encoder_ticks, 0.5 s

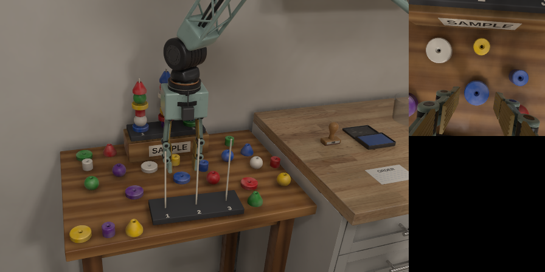R joints -29 57 86 0 37 33, 805 434 64, 0 0 -100, -7 -100 0, 64. Torso joints 253. Base. Camera -197 729 720, 83 -30 -47, -31 -95 5
1715,2702,3026,2048,2464,2427,64,253,0,0,2048

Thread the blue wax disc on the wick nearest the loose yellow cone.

1716,2730,3017,2049,2446,2426,46,253,0,0,2048
